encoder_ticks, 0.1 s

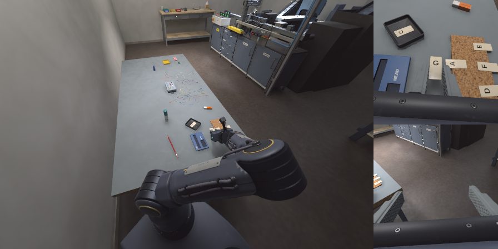R joints 36 -33 -15 133 60 53 73, 323 -334 294, 91 25 -34, 27 -96 1, 110. L joints -60 67 -61 110 139 -23 114, 514 236 56, 44 65 -63, 83 -56 0, 22. Torso joints 497. Camera 32 49 659, 52 43 -74, 64 -77 0
2453,1671,1876,3559,2727,2653,2874,110,1366,2807,1351,3304,3631,1788,3350,22,497

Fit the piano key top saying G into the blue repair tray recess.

2453,1671,1875,3559,2727,2653,2873,110,1318,2806,1347,3355,3650,1795,3355,20,497
